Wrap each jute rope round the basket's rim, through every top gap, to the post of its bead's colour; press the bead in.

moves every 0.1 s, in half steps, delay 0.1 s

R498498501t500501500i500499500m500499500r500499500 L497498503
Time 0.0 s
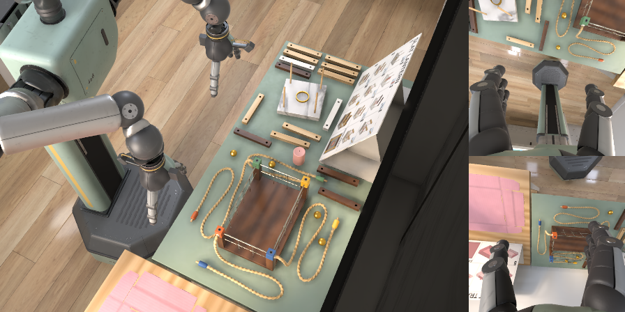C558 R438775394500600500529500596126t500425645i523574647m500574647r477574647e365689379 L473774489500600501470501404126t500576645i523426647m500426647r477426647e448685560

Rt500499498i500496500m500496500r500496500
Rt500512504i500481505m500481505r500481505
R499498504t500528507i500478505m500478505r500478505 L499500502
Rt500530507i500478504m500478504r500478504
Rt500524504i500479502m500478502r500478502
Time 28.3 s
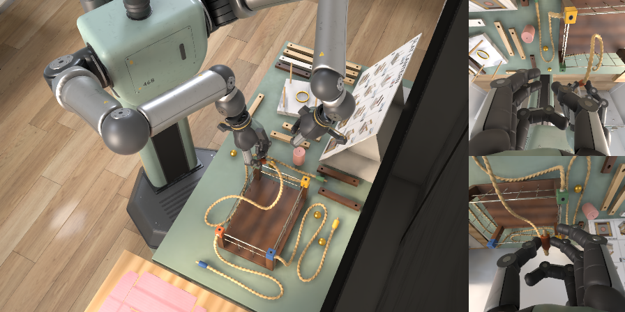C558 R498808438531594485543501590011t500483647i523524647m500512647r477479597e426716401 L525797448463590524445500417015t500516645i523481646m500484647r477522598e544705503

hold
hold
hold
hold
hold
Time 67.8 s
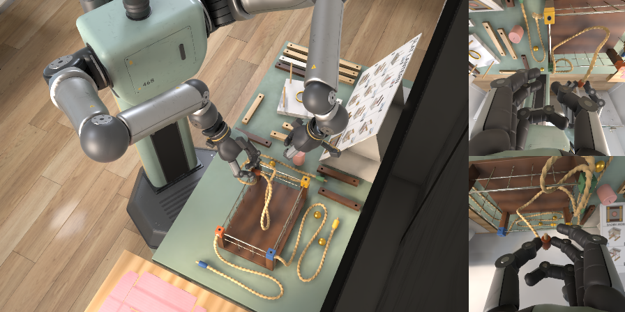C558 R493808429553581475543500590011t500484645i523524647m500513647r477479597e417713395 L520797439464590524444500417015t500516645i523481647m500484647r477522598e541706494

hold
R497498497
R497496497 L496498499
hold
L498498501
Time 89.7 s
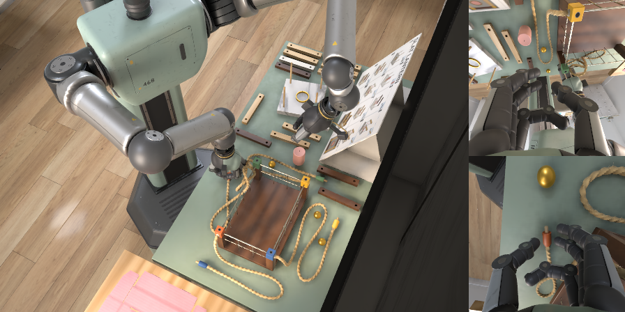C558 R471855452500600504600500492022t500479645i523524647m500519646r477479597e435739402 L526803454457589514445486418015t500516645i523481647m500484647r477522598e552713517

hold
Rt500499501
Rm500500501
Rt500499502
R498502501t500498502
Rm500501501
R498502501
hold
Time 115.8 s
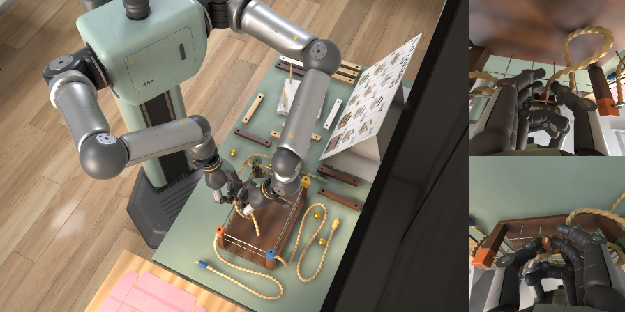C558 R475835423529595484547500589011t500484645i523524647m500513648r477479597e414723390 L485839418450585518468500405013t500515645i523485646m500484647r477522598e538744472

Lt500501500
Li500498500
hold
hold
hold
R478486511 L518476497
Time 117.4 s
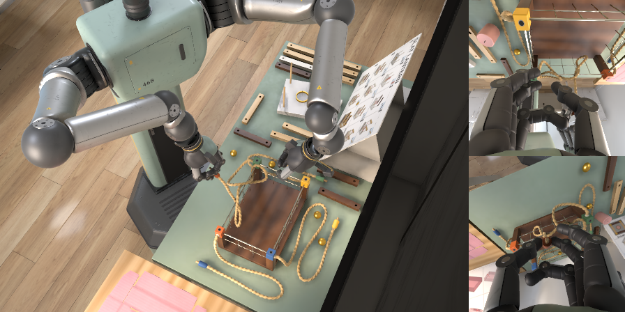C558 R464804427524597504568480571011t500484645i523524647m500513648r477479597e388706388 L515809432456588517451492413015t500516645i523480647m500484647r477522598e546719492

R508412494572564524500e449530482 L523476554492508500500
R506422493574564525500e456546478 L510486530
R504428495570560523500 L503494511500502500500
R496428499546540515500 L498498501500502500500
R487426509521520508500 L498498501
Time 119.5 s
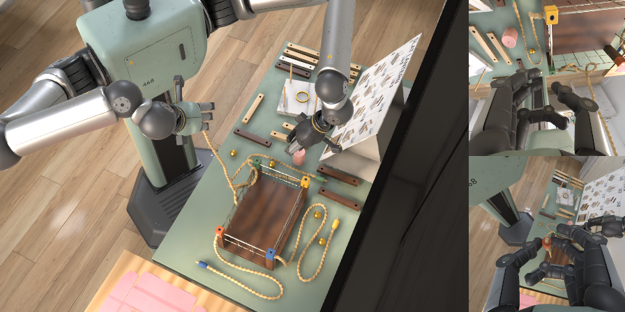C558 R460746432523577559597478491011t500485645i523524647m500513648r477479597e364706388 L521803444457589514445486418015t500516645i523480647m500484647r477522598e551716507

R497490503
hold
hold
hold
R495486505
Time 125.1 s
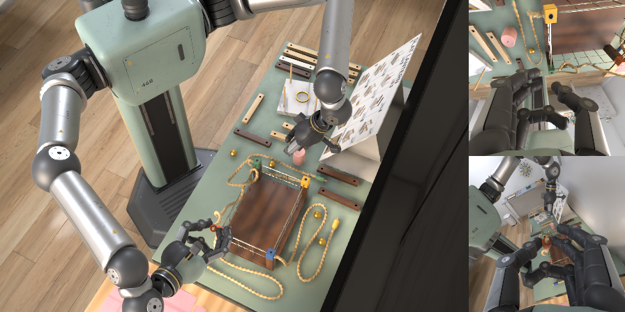C558 R474752359546537581578528443011t500485645i523524647m500513648r477479597e391721383 L520803444457589514445486418015t500516645i523480647m500484647r477522598e551716508

R552504516480480505500e594534526
R543504516481482503500e583544523
R545514525473476501500e577546528
R553524540459466497500e581530539
R552526545456462494500
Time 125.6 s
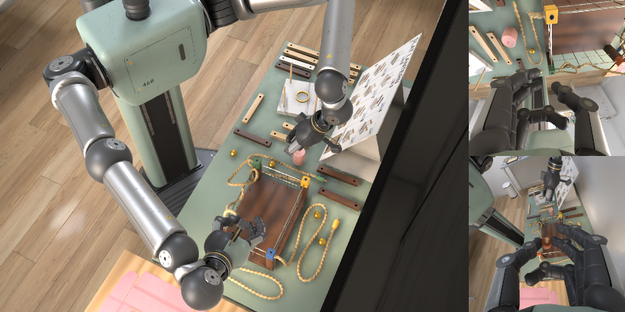C558 R490757365523561575590516459011t500485645i523524647m500513648r477479597e420728392 L520803444457589514445486418015t500516645i523480647m500484647r477522598e551716508

R532522548465466492500
R509522544474474491500e477426508
R494520536474478489500e475420514
R494524538470476488500e483426524
R496532551465470482500e483414539 L498500499
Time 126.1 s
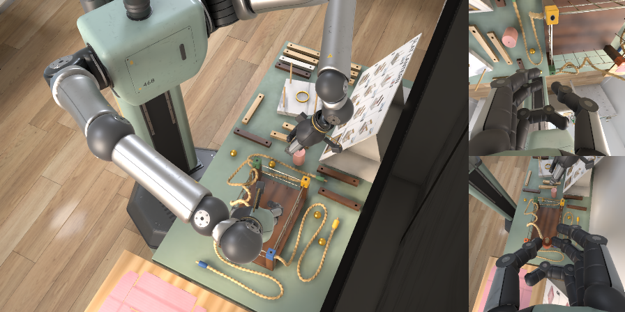C558 R496764375511580559599499483011t500485645i523524647m500513648r477479597e418710398 L520803444457589514445486418015t500516645i523480647m500484647r477522598e551716508

R494536561462464481500e481410547
R488542567454460479500e472414548
R485550577447454473500e461422543
R482558580443448472500e454440531 L495498496
R481562578441448471500e455462513 L491496487
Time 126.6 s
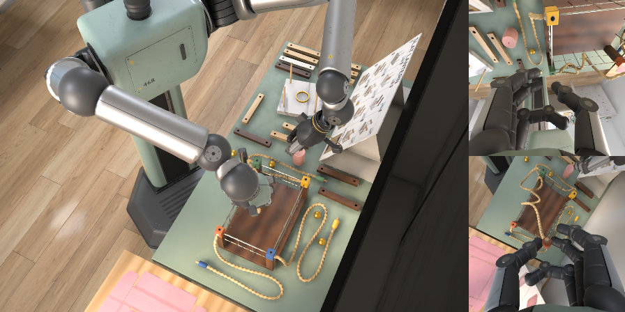C558 R494776392513595529596480522011t500485645i523524647m500513648r477479597e411690408 L521804444456589514445486418015t500516645i523480647m500484647r477522598e551716507

R478564565443450472500e457488490 L487492473503500497500
R476568551445450473500e464508473 L480490459507500496500
R473574538447452473500e475524464 L472486443507502496500
R470576525451454474500e485532463 L466482426510500494500
R468578518451456474500e494546455 L462478419510500492500
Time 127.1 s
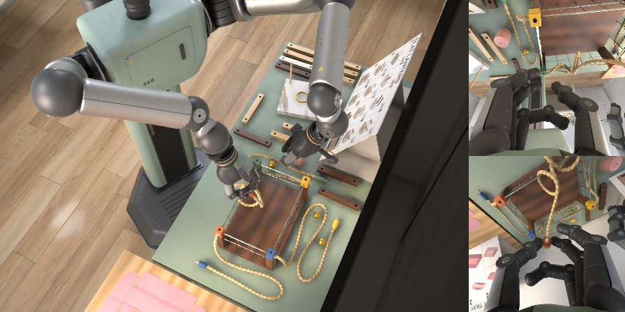C558 R489795405534594490568484571011t500485645i523524647m500513648r477479597e399687405 L517801433459589518444491417015t500516645i523480647m500484647r477522598e546714496

R467578516451456474500e503556453 L458478418510500492500e411474393
R473558513462466479500e504552462 L468482437508500494500e418476419
R486526506480484490500e502530478 L483490470
R497502503
L502498507
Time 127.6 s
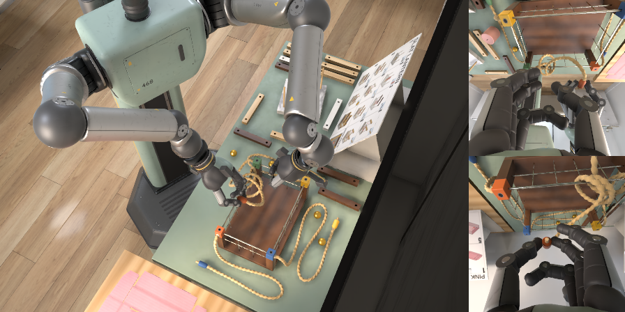C558 R483809407553581474543500590011t500485645i523524647m500513648r477479597e399698396 L509797417464590525444500417015t500516645i523480647m500484647r477522598e528709475

hold
hold
hold
R497498497 L498500499
hold
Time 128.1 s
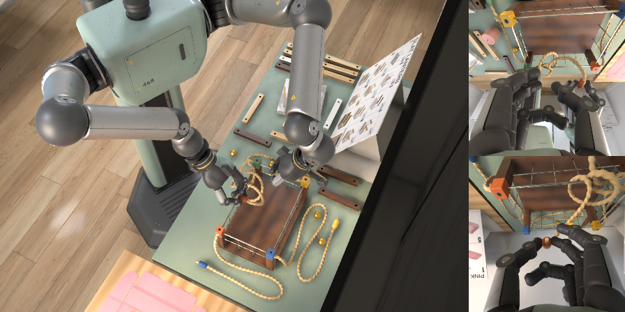C558 R483809407553581474544501590011t500485645i523524647m500513648r477479597e399698396 L510797418463590524444500417015t500516645i523480647m500484647r477522598e529709475

hold
hold
hold
hold
hold
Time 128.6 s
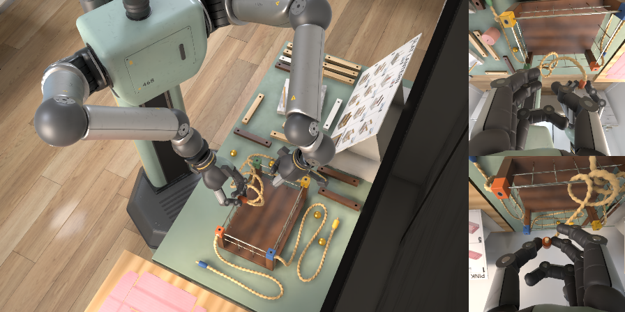C558 R483809407553581474544501590011t500485645i523524647m500513648r477479597e399698396 L510797418463590524444500417015t500516645i523480647m500484647r477522598e528709475

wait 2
L473518462500492500500
L451538422500484500500
L438548417500484500500
L439546435498486499500
L447538473
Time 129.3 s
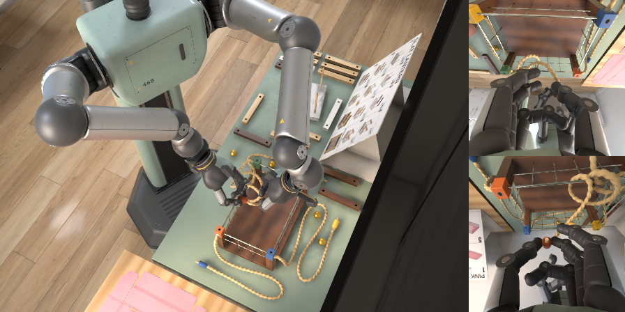C558 R483809407553581474544500590011t500485645i523524647m500513648r477479597e399698396 L498807402461590521453500411015t500516645i523480647m500484647r477522598e521719463

L458530501
L476514510
L490504506
hold
L499500502
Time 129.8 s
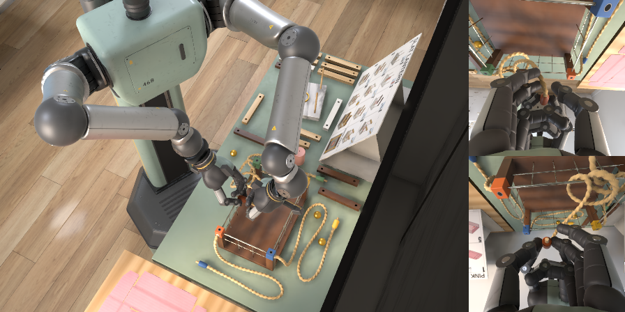C558 R483809407553581474544501590011t500485645i523524647m500513648r477479597e399698396 L492811401461590519454499411015t500516645i523480647m500484647r477522598e522722462

hold
hold
L500498506
hold
hold
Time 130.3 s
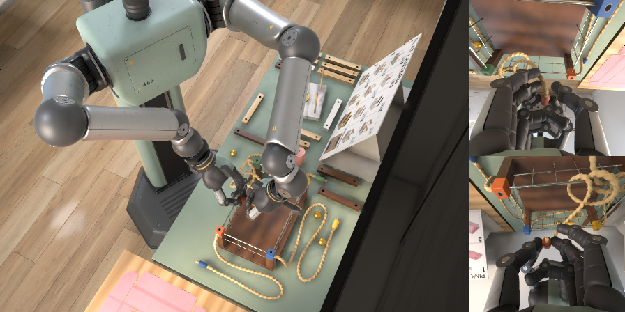C558 R483809407553581474544501590011t500485645i523524647m500513648r477479597e399698396 L493811402461590519454499411015t500516645i523480647m500484647r477522598e522722463

hold
Lt500493500i500511500m500512498
Li500516496
Lt500494500i500516495m500510498
Li500511495
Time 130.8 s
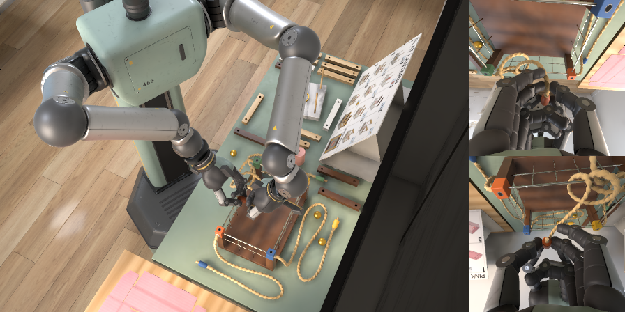C558 R483809407553581474544501590011t500485645i523524647m500513648r477479597e399698396 L493811402461590519454499411003t500512645i523491645m500491646r477522598e522722463

hold
hold
hold
hold
hold
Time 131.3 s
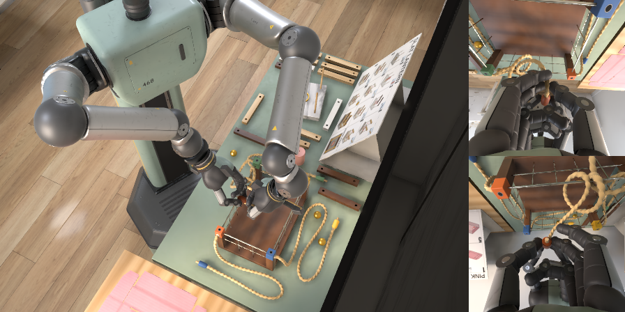C558 R483809407553581474544501590011t500485645i523524647m500513648r477479597e399698396 L493811402461590519454499411003t500512645i523498642m500491646r477522598e522722463

hold
hold
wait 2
Rt500492500m500506500
Rt500491499m500505499
Rm500505499
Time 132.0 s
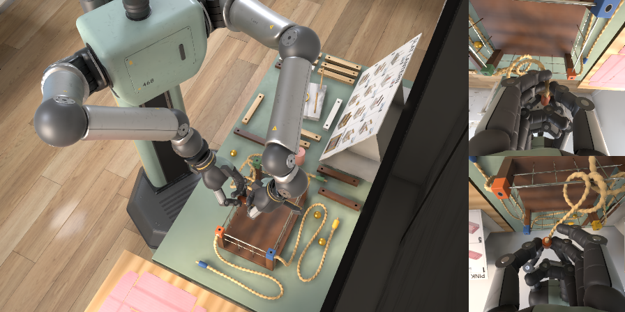C558 R483809407553581474544501590015t500483645i523524647m500515648r477479597e399698396 L493811402461590519454499411003t500512645i523498642m500491646r477522598e522722463

Rt500493500m500506500
Rt500498500m500504500
Rt500500501
hold
hold
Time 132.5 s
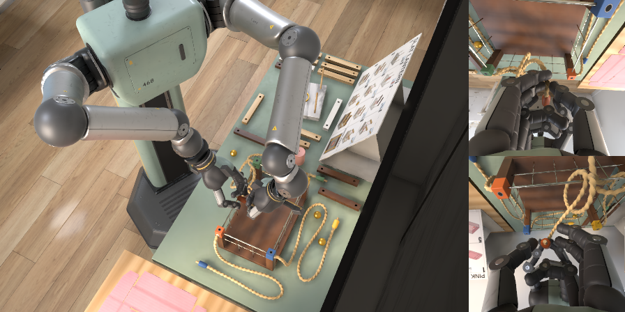C558 R483809407553581474544501590027t500476645i523524647m500521647r477479597e399698396 L493811402461590519454499411003t500512646i523498642m500491646r477522598e522722463

Rt500501500
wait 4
R499498504
R498498506
hold
hold
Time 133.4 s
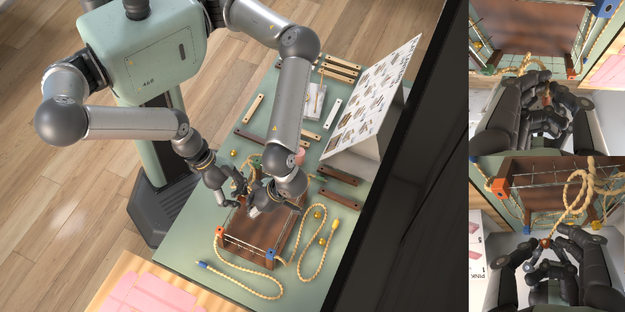C558 R483809407553581474544501590027t500477645i523524647m500521647r477479597e399698396 L493811402461590519454499411003t500512646i523498642m500491646r477522598e522722463

hold
R468496518503500505500 L506512500
R434500536507500512500 L514534495501498498500
R416530541515500529500e483510487 L509570496499496498500
R419566538519500538500e506538477 L505598497497496497500
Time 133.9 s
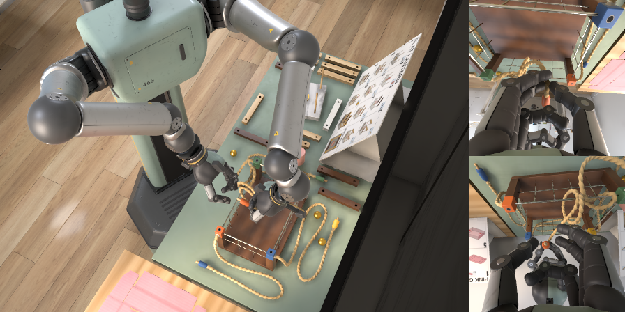C558 R471811413543588479544500590027t500477645i523524647m500521647r477479597e395697395 L495819401461590519456500410003t500512646i523499642m500491646r477522598e522727461

R443582511514500531500e513556468 L502598501
R463584484509500519500e495584451 L497584503499496498500
R475580464e471608438 L490568506
R480574461e461608446 L488558507497498497500
R486546475e475568470 L492534506
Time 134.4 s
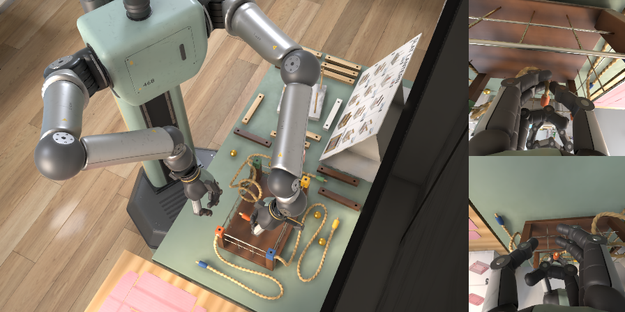C558 R461833409529595486543499590027t500477645i523524647m500521647r477479597e392720383 L494841401463591517458499409003t500512646i523499642m500491646r477522598e523741459

R494514492
L501498504
L501498504
hold
hold
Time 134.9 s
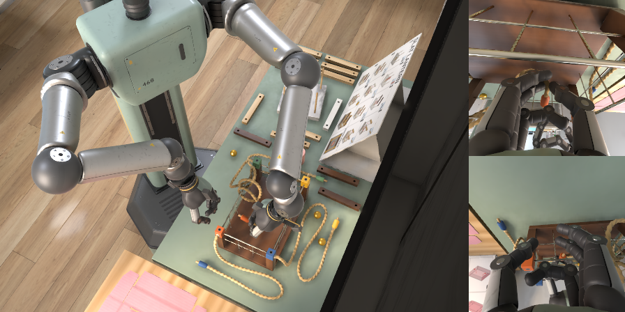C558 R460835408529595486543500590027t500477645i523524647m500521647r477479597e390723382 L493843401463591516458499409003t500512646i523499642m500491646r477522598e524742460

R500498500 L500498500
R502498501
hold
hold
hold
